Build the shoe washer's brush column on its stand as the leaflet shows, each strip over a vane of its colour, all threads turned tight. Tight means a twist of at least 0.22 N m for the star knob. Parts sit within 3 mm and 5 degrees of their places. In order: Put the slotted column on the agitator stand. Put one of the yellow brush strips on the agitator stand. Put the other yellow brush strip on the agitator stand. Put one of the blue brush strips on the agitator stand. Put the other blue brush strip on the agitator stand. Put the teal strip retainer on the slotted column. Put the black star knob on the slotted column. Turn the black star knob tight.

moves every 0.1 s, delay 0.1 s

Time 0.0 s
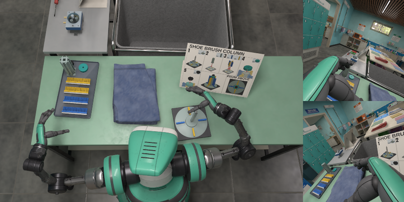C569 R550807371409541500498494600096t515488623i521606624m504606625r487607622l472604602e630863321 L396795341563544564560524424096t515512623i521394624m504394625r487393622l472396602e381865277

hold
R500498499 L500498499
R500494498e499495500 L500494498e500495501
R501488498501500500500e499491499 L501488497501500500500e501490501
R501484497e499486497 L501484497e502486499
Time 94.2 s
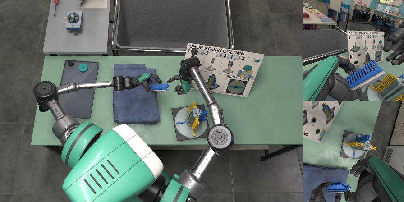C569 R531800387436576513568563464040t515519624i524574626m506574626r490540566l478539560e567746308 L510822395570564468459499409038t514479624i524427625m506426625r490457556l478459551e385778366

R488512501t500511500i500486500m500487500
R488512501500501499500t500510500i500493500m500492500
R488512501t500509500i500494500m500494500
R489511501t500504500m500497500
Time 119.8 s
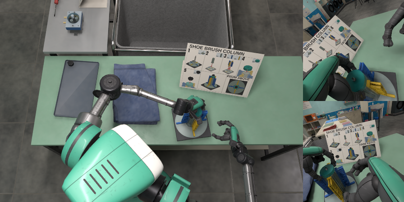C569 R585824337437568537552501586051t515514625i524580625m506580625r490540566l478539560e589772217 L561831365508599491427500431054t517488625i524419626m506418625r490459562l479460556e456781376

Lt499500500i500501500
L500500500501498500500t500488498i499507499m500506499r500500499
L500500500501494500500t502475495i499513498m500513497r500500497l500500497
L499499500500491500500t503465491i498518497m500517496
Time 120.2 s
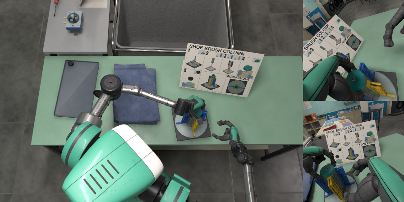C569 R585824337437568537552501586051t515514625i524580625m506580625r490540566l478539560e589772217 L561831365508599492429500429051t516486625i524421626m506419625r490460565l479461559e457781375

L500499500500493500500t503467491m500515496r500500497
Lt502468492i498519496m500516496r500500497l501500498
Lt502472493i498517497m500514497l501499498
Lt502475495i499515498m500512498r500500497l501499498
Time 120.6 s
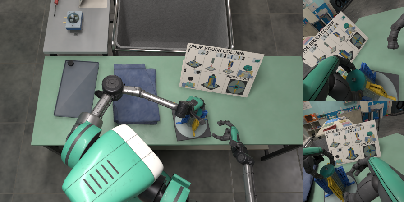C569 R585824337437568537552501586051t515514625i524580625m506580625r490540566l478539560e589772217 L561831365509599493435500424048t516484625i524421626m506421625r490460561l479461556e458781375

Lt501482497i499510499m500508499
Lt500494500i500503500m500503500r500500501l500501500
Lt500501500i500499500m500500499l500501501
L500500500500501500500i500499500m500499500
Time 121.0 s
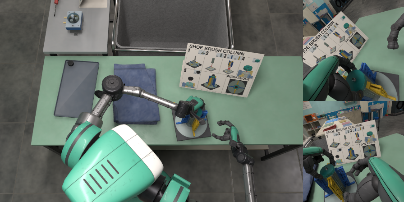C569 R585824337437568537552501586051t515514625i524580625m506580625r490540566l478539560e589772217 L561831365509599493435500424049t516485625i524421626m506420625r490460560l479460554e458781375

L499499500t500501500i500498500m500498500l500500501
L499496500t500501500i500498500m500497500e500496501
L500491500500499500500t500506500i499494500m500494500r500500501l500500501e500493501
L499486500t500510500i499491500m500490500r500500502l500500502e501492501
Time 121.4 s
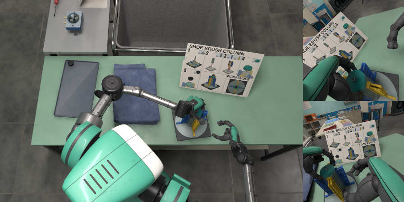C569 R585824337437568537552501586051t515514625i524580625m506580625r490540566l478539560e589773217 L561830365508599493434500424055t516488625i524418626m506418625r490460561l479461555e458780375

L498480501t500508500i499493500m500493500e498491502
L491481505500499500500m500497500r500500502l500500502e491491505
L482484509500497500500t499501500r500500502l500500502
L471492515499495501500r500500502
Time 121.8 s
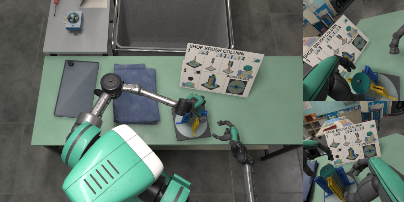C569 R585824337437568537552501586051t515514625i524580625m506580625r490540566l478539560e589773217 L558823366509599493436500423071t516496625i523411626m506410625r490460564l479461558e455776377

L461500521500494501500r500500502
L452508524500493502500l500500501
L448512526500492502500e453502507
L447513527499492502500e450500504
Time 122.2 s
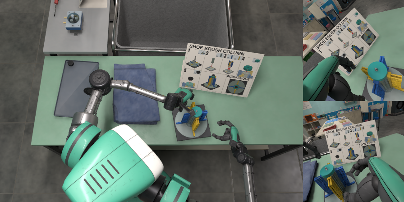C569 R585824337437568537552501586051t515514625i524580625m506580625r490540566l478539560e589773217 L541823375508599494444500417071t515496625i523411626m506410625r490460566l478461559e437777381

L447513527499492502500e450502500
L446514528500492502500e449501497
L447513528500492502500e450500493
L447513527500492502500e452501489
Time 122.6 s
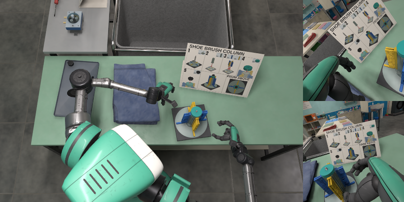C569 R585824337437568537552501586051t515514625i524580625m506580625r490540566l478539560e589773217 L517829387507600495454498411071t515496625i523411626m506410625r490460566l478461559e415778380

L447512527500492502500e454498486
L447513527500492502500e456497484
L447513527500491502500e457498481
L447513527500491501500e461496479
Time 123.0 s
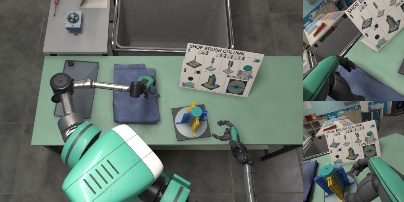C569 R585824337437568537552501586051t515514625i524580625m506580625r490540566l478539560e589773217 L494835399505600495465497406071t515496625i523411626m506410625r490460566l478461559e395777373

L448513528500492501500
L447513527500492501500
L447513527500492502500
L447513528501492502500
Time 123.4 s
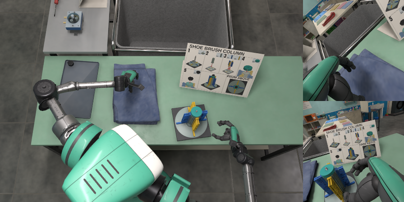C569 R585824337437568537552501586051t515514625i524580625m506580625r490540566l478539560e589773217 L474840409505600496476497403071t515496625i523411626m506410625r490460566l478461559e384775365

L447513528501491501500
L447513528500491501500
L447513527500492501500
L447512527501492501500
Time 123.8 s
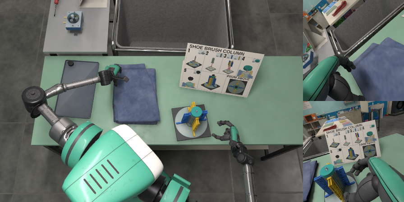C569 R585824337437568537552501586051t515514625i524580625m506580625r490540566l478539560e589773217 L451846421503600497488497401071t515496625i523411626m506410625r490460566l478461559e375773357

L447513528501491502500
L447513528501491502500
L447513528501492501500
L446512528501492501500
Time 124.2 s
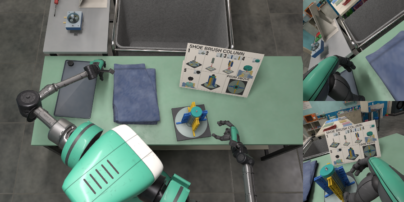C569 R585824337437568537552501586051t515514625i524580625m506580625r490540566l478539560e589773217 L425852434501600498502498400071t515496625i523411626m506410625r490460566l478461559e370772352

L447513527501491501500
L448513527501491501500
L447513527501492501500
L447513528501492501500
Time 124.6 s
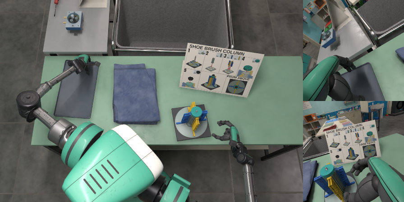C569 R585824337437568537552501586051t515514625i524580625m506580625r490540566l478539560e589773217 L402857446500600499514498401071t515496625i523411626m506410625r490460566l478461559e371773353

L448513527501492501500
L453511525501492502500e513507514
L460509521501493502500
L472505516501495501500
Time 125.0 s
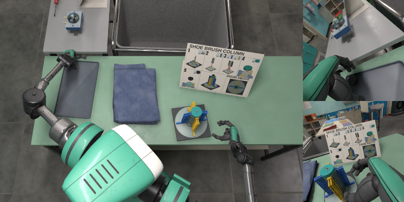C569 R585824337437568537552501586051t515514625i524580625m506580625r490540566l478539560e589773217 L382862455499600499524499403071t515496625i523411626m506410625r490460566l478461559e375776357

L482505509
L492502505
hold
hold
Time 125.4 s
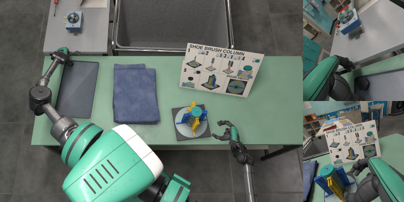C569 R585824337437568537552501586051t515514625i524580625m506580625r490540566l478539560e589773217 L373864460499600499528500404071t515496625i523411626m506410625r490460566l478461559e379778361

hold
L500500500500502500500t500497500i500504500m500506500
L500500500500505500500t500491500i500509500m500510500
L500499500500510500500i500509500m500505500
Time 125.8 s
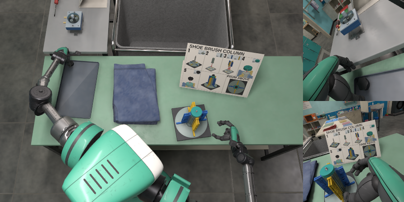C569 R585824337437568537552501586051t515514625i524580625m506580625r490540566l478539560e589773217 L373864460498600499526500404067t515495625i523413626m506413625r490460566l478461559e379778361

L500499500500514500500t500492500i500503500m500505500
L500499500500516500500t500498500i500503500m500503500
L500499500500516500500t500498500
L500499500500512500500t500499499
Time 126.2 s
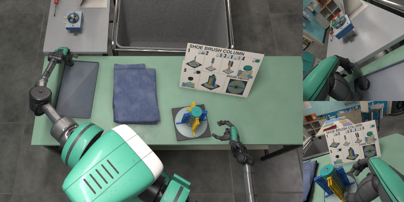C569 R585824337437568537552501586051t515514625i524580625m506580625r490540566l478539560e589773217 L373864460498600500509500400053t515487625i523419626m506419625r490460566l478461559e379779360

L500499500501508500500t501490499i500506499m500505499r500500498l501500498
Lt500499500i500501500m500501500r499500500l501500500
L500499500500501500500t500501500i500499500m500499500
Lr500500501
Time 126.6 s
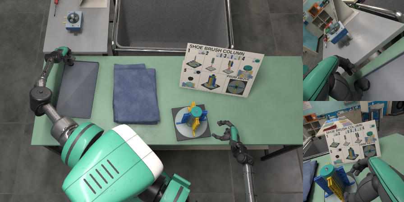C569 R585824337437568537552501586051t515514625i524580625m506580625r490540566l478539560e589773217 L373864460498600500496500400043t516481624i523424625m506423625r490460565l479461558e379780360

hold
L500501500
L500506500
L500511499
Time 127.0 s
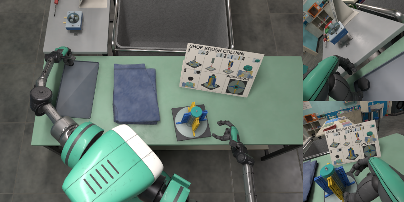C569 R585824337437568537552501586051t515514625i524580625m506580625r490540566l478539560e589773217 L373865460498600500496500400050t515486624i523421626m506421625r490460566l479461559e380781361

L500516499
L500518500
L500518500
L500516500
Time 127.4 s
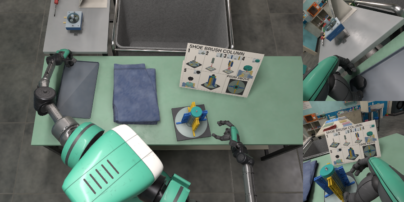C569 R585824337437568537552501586051t515514625i524580625m506580625r490540566l478539560e589773217 L373872460498600500496500400050t515486624i523421626m506421625r490460566l479461559e383785362

L500512500
L499508500
hold
hold
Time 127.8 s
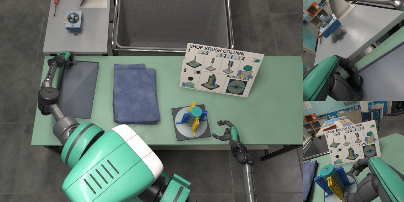C569 R585824337437568537552501586051t515514625i524580625m506580625r490540566l478539560e589773217 L373876460498600500496500400050t515486624i523421626m506420625r490460566l479461559e385788363

hold
Lt500494500
Lt500488500
Lt500488500
Lt500499500i500502500m500502500
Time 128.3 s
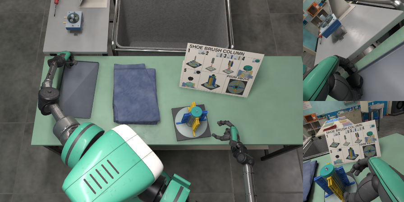C569 R585824337437568537552501586051t515514625i524580625m506580625r490540566l478539560e589773217 L373876460498600500496500400041t515476624i523421626m506420625r490460566l479461559e385788363

Lt500499499i500504499m500504499r500500499l500500499
Lt500497499i500507499m500507499r500500498l500500498
hold
Lm500504500r500499498
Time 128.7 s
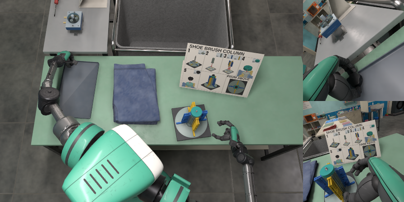C569 R585824337437568537552501586051t515514625i524580625m506580625r490540566l478539560e589773217 L373876460498600500496500400034t515474624i523426625m506425625r490460564l479461558e385788363

Lt500497499i500503500m500503500l500500499
Lt500495499i500504500m500504500
L500499499t501494499i500505500m500505499r500500499
L500495499t501493499r500500498l500499499
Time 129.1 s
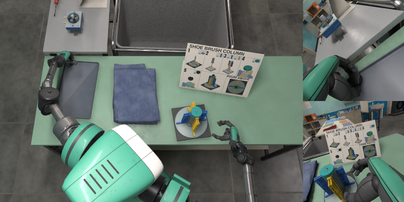C569 R585824337437568537552501586051t515514625i524580625m506580625r490540566l478539560e589773217 L373875460498600500496500400032t515474624i524426625m506426625r490459563l479461557e385788363

L500488500t501491498i499506499m500506499
L500479500t501490498i499507499m500506499l500500499
L501475500t501488497i499508498l501500499
L500474500t501487497i499509499m500505499r500499498l501500498
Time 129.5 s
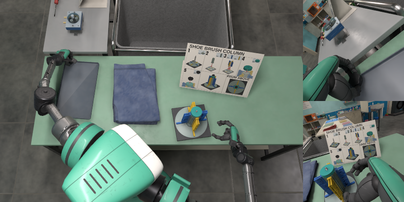C569 R585824337437568537552501586051t515514625i524580625m506580625r490540566l478539560e589773217 L373868460498600500496500400030t515473624i524427625m506429625r490459561l478460556e381782361

L501477500t502485496i499509498m500506498
L500483500t502484496i499509498r499499498l500499498
L500491500t502483495i499511498m500507498r499499498
L500496500t502482495m500507498l500499498
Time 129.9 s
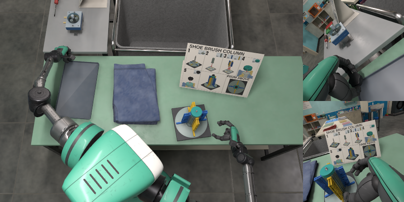C569 R585824337437568537552501586051t515514625i524580625m506580625r490540566l478539560e589773217 L373861460498600500496500400029t515473624i524428625m506429624r490458559l479459554e378779359

Lt502480494m500508498r500499498
Li498512497
Lt503478494i498513497m500509498l500500499
L504499498
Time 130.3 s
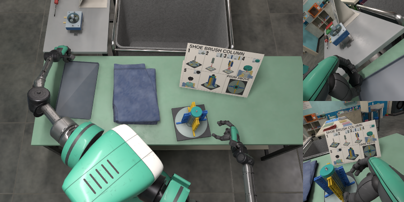C569 R585824337437568537552501586051t515514625i524580625m506580625r490540566l478539560e589773217 L374861460498600500496500400029t515473624i524428625m506429625r490457557l478459552e378779359

L510498495500499500500
L519495490t503477493r500500499
L530492484500499500500
L539489479500498500500t503476492i499514497m500510497l500499499
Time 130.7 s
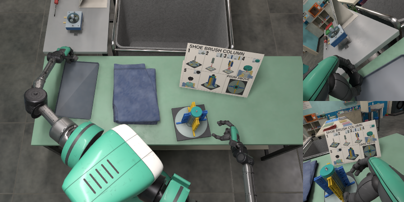C569 R585824337437568537552501586051t515514625i524580625m506580625r490540566l478539560e589773217 L380860457498600500497500400029t515473624i524428626m506429625r490457557l478459552e375777357

L547487475t503473490i498516496m499512496
L552486473499498500500t503471489i498517496m499513496
L553487472499497500500t503469488i498519495m499514495
L553487472t504468487i498520494m500515495
